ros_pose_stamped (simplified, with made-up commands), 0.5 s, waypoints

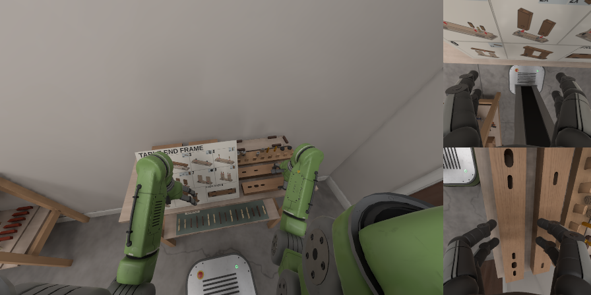R 423 -367 928, 21 0 -98, 98 -1 21, 68, tips 18 -42 147, 18 42 147, -18 42 147, -18 -42 147. L 367 128 987, 0 0 -100, 0 -100 0, 126, tips 18 74 147, 18 -74 147, -18 -74 147, -18 74 147. Base. Camera 109 -14 1586, 65 -11 -75, -17 -98 0
right_pose: {position: {x: 0.4231, y: -0.3672, z: 0.9283}, orientation: {x: 0.705, y: 0.701, z: 0.075, w: 0.073}}
right_gripper: {position: 0.0677}
right_thumb: {thumb_x: 0.0184, thumb_y: -0.0419, thumb_z: 0.1467}
right_index: {index_x: 0.0184, index_y: 0.0418, index_z: 0.1467}
right_middle: {middle_x: -0.0184, middle_y: 0.0418, middle_z: 0.1467}
right_ring: {ring_x: -0.0184, ring_y: -0.0417, ring_z: 0.1466}
left_pose: {position: {x: 0.3670, y: 0.1282, z: 0.9867}, orientation: {x: 1.000, y: 0.000, z: 0.000, w: 0.000}}
left_gripper: {position: 0.1261}
left_thumb: {thumb_x: 0.0184, thumb_y: 0.0740, thumb_z: 0.1466}
left_index: {index_x: 0.0184, index_y: -0.0741, index_z: 0.1465}
left_middle: {middle_x: -0.0184, middle_y: -0.0741, middle_z: 0.1465}
left_ring: {ring_x: -0.0184, ring_y: 0.0741, ring_z: 0.1465}
base: {forward: 0.0000, left: 0.0000, turn_left: 0.000}

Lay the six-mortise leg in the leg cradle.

right_pose: {position: {x: 0.4188, y: -0.3685, z: 0.8863}, orientation: {x: 0.703, y: 0.704, z: 0.075, w: 0.074}}
right_gripper: {position: 0.0678}
right_thumb: {thumb_x: 0.0184, thumb_y: -0.0415, thumb_z: 0.1467}
right_index: {index_x: 0.0184, index_y: 0.0421, index_z: 0.1468}
right_middle: {middle_x: -0.0184, middle_y: 0.0421, middle_z: 0.1468}
right_ring: {ring_x: -0.0184, ring_y: -0.0416, ring_z: 0.1468}
left_pose: {position: {x: 0.3666, y: 0.1287, z: 0.9860}, orientation: {x: 1.000, y: 0.000, z: 0.001, w: 0.000}}
base: {forward: -0.0003, left: -0.0001, turn_left: 0.000}
